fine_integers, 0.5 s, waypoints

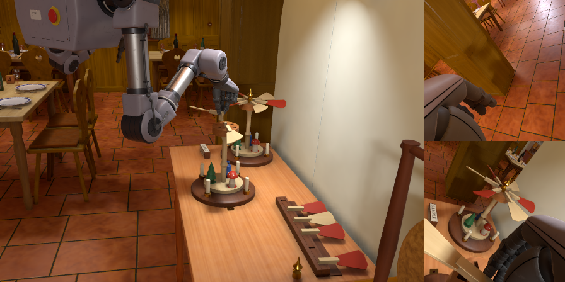R 397 -262 1156, 4 5 -100, 99 13 5, 7, tips 16 35 124, 21 57 125, 5 56 125, -12 43 56, -28 40 51. L 593 425 1247, 0 0 -100, -100 0 0, 96, tips 15 12 123, 26 -105 124, 5 -106 125, -16 -106 122, -40 -102 103. Base. Camera -697 -980 1526, 77 53 -35, 58 -82 3
39653,-26233,115637,20697,23597,1005,661,1575,3490,12382,2134,5724,12504,500,5578,12503,-1179,4297,5569,-2771,3999,5103,59254,42453,124718,-22212,22209,2,9600,1504,1198,12309,2592,-10542,12444,500,-10619,12530,-1612,-10633,12168,-3972,-10202,10318,0,0,0

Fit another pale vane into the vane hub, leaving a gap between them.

41238,-23510,113648,18448,25440,1103,0,1902,6702,10864,2026,4158,11865,500,3745,11429,-1168,4301,5561,-2749,4007,5096,59257,42494,124706,-22214,22214,-1,9600,1500,1196,12309,2592,-10542,12444,500,-10618,12530,-1612,-10634,12168,-3972,-10202,10318,20,-19,0
